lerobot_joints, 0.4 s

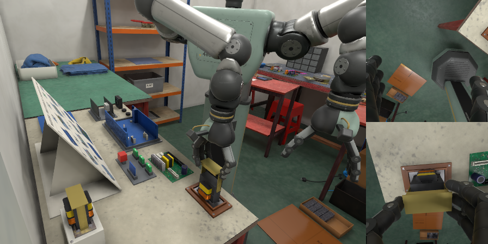R joints 106 -11 -113 80 -67 20 -59, 488 118 122, 1 -2 -100, -49 -87 1, 65, tips 0 -41 145, 23 36 146, 0 42 147, -23 37 146. L joints -27 130 16 125 -56 20 -124, 425 366 189, 0 0 -100, 0 -100 0, 126, tips 0 76 145, 23 -74 147, 0 -74 147, -23 -74 147. Torso joints 726. Base. Camera 990 237 495, -83 -36 -43, -43 90 6
{"right_j1.pos": 106.4, "right_j2.pos": -11.3, "right_j3.pos": -113.4, "right_j4.pos": 79.8, "right_j5.pos": -67.2, "right_j6.pos": 19.9, "right_j7.pos": -59.2, "right_grip.pos": 52, "right_thumb_x.pos": 0.0, "right_thumb_y.pos": -41.3, "right_thumb_z.pos": 145.2, "right_index_x.pos": 23.0, "right_index_y.pos": 35.8, "right_index_z.pos": 146.5, "right_middle_x.pos": 0.0, "right_middle_y.pos": 41.8, "right_middle_z.pos": 146.6, "right_ring_x.pos": -23.0, "right_ring_y.pos": 36.9, "right_ring_z.pos": 146.2, "left_j1.pos": -26.6, "left_j2.pos": 130.0, "left_j3.pos": 16.4, "left_j4.pos": 124.6, "left_j5.pos": -56.4, "left_j6.pos": 19.7, "left_j7.pos": -124.1, "left_grip.pos": 100, "left_thumb_x.pos": 0.0, "left_thumb_y.pos": 75.7, "left_thumb_z.pos": 144.9, "left_index_x.pos": 23.0, "left_index_y.pos": -74.1, "left_index_z.pos": 146.5, "left_middle_x.pos": 0.0, "left_middle_y.pos": -74.1, "left_middle_z.pos": 146.5, "left_ring_x.pos": -23.0, "left_ring_y.pos": -74.1, "left_ring_z.pos": 146.5, "t1.pos": 726.1, "forward.pos": 0.0, "left.pos": 0.0, "turn_left.pos": 0.0}

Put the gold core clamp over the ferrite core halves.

{"right_j1.pos": 103.8, "right_j2.pos": -11.9, "right_j3.pos": -115.1, "right_j4.pos": 78.7, "right_j5.pos": -65.7, "right_j6.pos": 17.9, "right_j7.pos": -59.4, "right_grip.pos": 40, "right_thumb_x.pos": 0.0, "right_thumb_y.pos": -37.3, "right_thumb_z.pos": 145.2, "right_index_x.pos": 23.0, "right_index_y.pos": 35.8, "right_index_z.pos": 146.1, "right_middle_x.pos": 0.0, "right_middle_y.pos": 35.8, "right_middle_z.pos": 146.6, "right_ring_x.pos": -23.0, "right_ring_y.pos": 37.9, "right_ring_z.pos": 146.2, "left_j1.pos": -26.6, "left_j2.pos": 130.0, "left_j3.pos": 16.4, "left_j4.pos": 124.6, "left_j5.pos": -56.4, "left_j6.pos": 19.7, "left_j7.pos": -124.1, "left_grip.pos": 100, "left_thumb_x.pos": 0.0, "left_thumb_y.pos": 75.7, "left_thumb_z.pos": 144.9, "left_index_x.pos": 23.0, "left_index_y.pos": -74.1, "left_index_z.pos": 146.5, "left_middle_x.pos": 0.0, "left_middle_y.pos": -74.1, "left_middle_z.pos": 146.5, "left_ring_x.pos": -23.0, "left_ring_y.pos": -74.1, "left_ring_z.pos": 146.5, "t1.pos": 726.1, "forward.pos": 0.0, "left.pos": 0.0, "turn_left.pos": 0.0}
